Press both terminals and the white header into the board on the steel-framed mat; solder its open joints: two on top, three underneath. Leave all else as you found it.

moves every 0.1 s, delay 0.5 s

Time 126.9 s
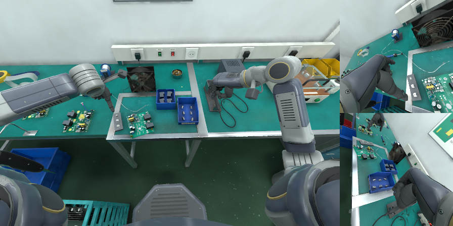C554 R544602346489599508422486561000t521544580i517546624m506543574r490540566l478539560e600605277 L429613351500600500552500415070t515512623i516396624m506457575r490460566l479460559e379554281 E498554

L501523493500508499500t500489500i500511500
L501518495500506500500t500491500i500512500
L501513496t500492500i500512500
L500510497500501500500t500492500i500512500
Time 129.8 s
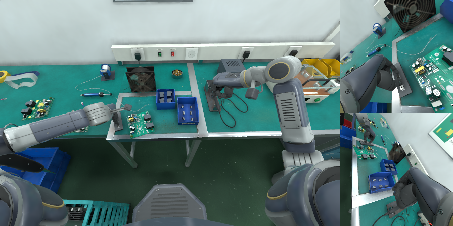C554 R544602347489599508422486561000t521544580i517546624m506543574r490540566l478539560e599605277 L430644346500600500533500405005t515467624i515437626m506457574r490460566l478461560e377571275 E498554

Lt501492497i502510496m500500497r500500497l501500498
hold
Lt501489497i502510497m500500497r500500497l501500497
Lt500490497m500500497r500500497l501500497
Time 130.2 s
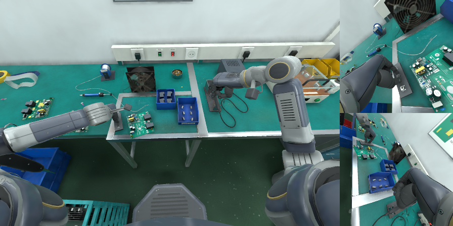C554 R544602347489599508422486561000t521544580i517546624m506543574r490540566l478539560e599605277 L429644346500600500533500405000t515464625i516441627m506457574r490460566l478461560e377571275 E498554

Lm500500497r500500497
Lm500500497r500500497l500500498
hold
Lt501491498m500500497r500499498l500499498
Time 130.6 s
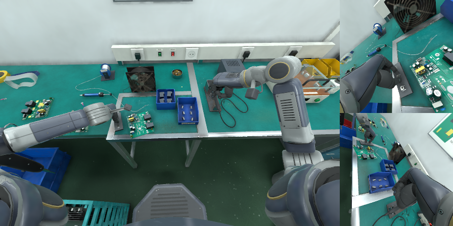C554 R544602347489599508422486561000t521544580i517546624m506543574r490540566l478539560e600605277 L429644346500600500533500405000t515464625i516442626m506457571r490460564l479461557e377571275 E498554

L501498499
L501495499
L500492499t502490497i501510497m500499498r499499498l500499499
L500490499
L500488499
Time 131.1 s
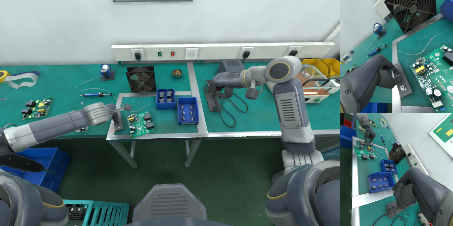C554 R544602347489599508422486561000t521544580i517546624m506543574r490540566l478539560e600605277 L429644346500600500533500405000t515464625i516442626m506456567r490460560l479461554e377571275 E498554

L500489499
L500493499
hold
hold
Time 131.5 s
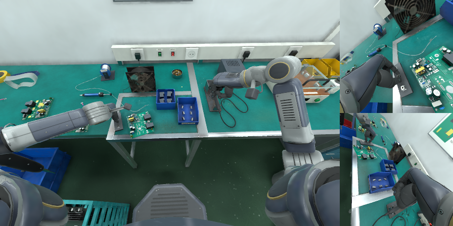C554 R544602347489599508422486561000t521544580i517546624m506543574r490540566l478539560e600605277 L430642346500600500533500405000t515464625i516442626m506456565r490459558l479459553e377569274 E498554

hold
L502494499500503500500
L504490499501507500500e498488499
L507492498501511500500e497489497
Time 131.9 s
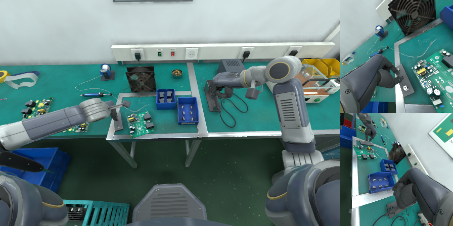C554 R544602347489599508422486561000t521544580i517546624m506543574r490540566l478539560e600605277 L430638346500600500532500405000t515464625i516442626m507455564r490459558l478459552e377568274 E498554

L509497497500515500500e497491496
L511500497500518500500
L512500497500519500500
L512499497500518499500
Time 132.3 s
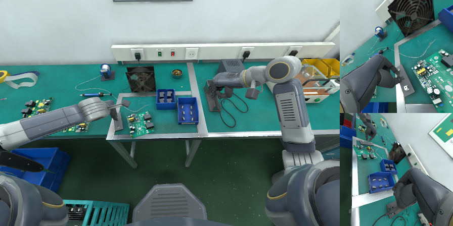C554 R544602347489599508422486561000t521544580i517546624m506543574r490540566l478539560e600605277 L431636346500600500528500404000t515464625i516442626m507455564r490459558l478459552e376566274 E498554

L511499497500518499500
L511499497500518500500e500484503
L512500497500518500500e503481507
L512500497500518500500e503482507
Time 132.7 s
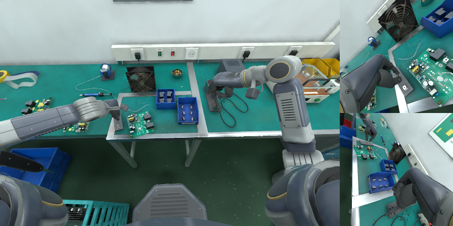C554 R544602347489599508422486561000t521544580i517546624m506543574r490540566l478539560e600604277 L435635345500600500503500400000t515464625i516442626m507455564r490459558l478459552e375562272 E498554

L511500497500519500500
L511499497500519500500
L511499497500518500500
L512500497500518500500
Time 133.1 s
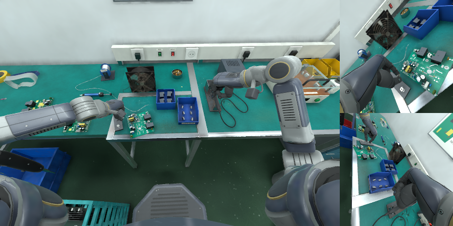C554 R544602347489599508422486561000t521544580i517546624m506543574r490540566l478539560e600605277 L440635344500600500475500403000t515464625i516442626m507455564r490459558l478459552e375555273 E498554

L512500497500518500500
L511499498500518500500
L511499498500518500500e499512503
L512500497500519499500e495525499
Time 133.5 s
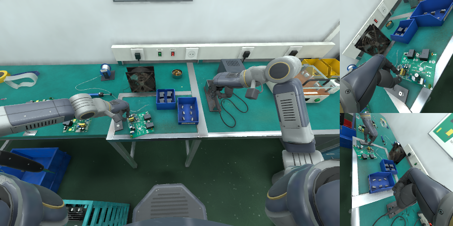C554 R544602347489599508422486561000t521544580i517546624m506543574r490540566l478539560e600605277 L445635343500600500449500414000t515464625i516442626m507455564r490459558l478459552e378547277 E498554

L511500496500519499500
L511499496500518500500
L510499497500516500500
L509500498500513500500
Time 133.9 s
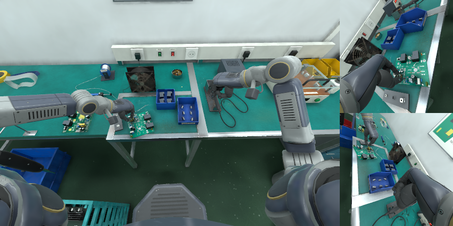C554 R544602346489599508422486561000t521544580i517546624m506543574r490540566l478539560e599605277 L450635343500600500428500431000t515464625i516442626m507455564r490459558l478459552e380544281 E498554

L506501498501510500500
L504504498501506500500
L502507498500503500500
L500506499
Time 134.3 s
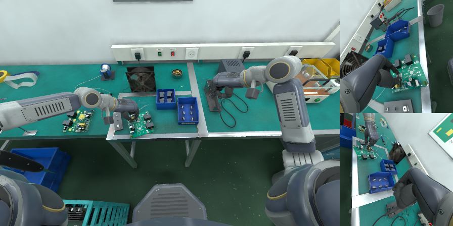C554 R544602346489599508422486561000t521544580i517546624m506543574r490540566l478539560e600604277 L455635341500600500412500452000t515464625i516442626m507455564r490459558l478459552e379555281 E498554

hold
hold
hold
hold
